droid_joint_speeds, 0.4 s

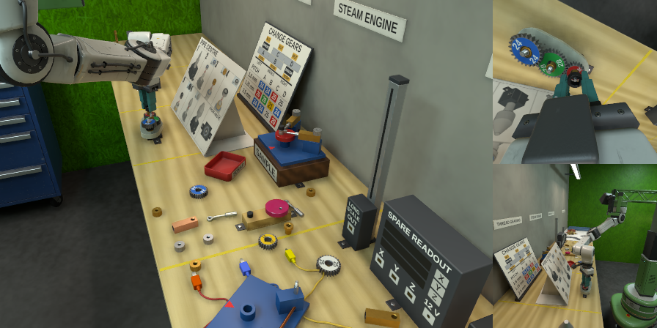R joints -43 67 -65 38 -124 86 45, 605 586 78, 0 0 -100, -53 85 1, 26. Torso joints 528. Base. Camera 477 -788 683, 29 79 -54, 94 -34 0

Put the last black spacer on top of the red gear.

[-0.03, -0.02, -0.01, -0.06, -0.01, -0.05, -0.01, 0.82, 0.000, 0.000, 0.000, 0.000]
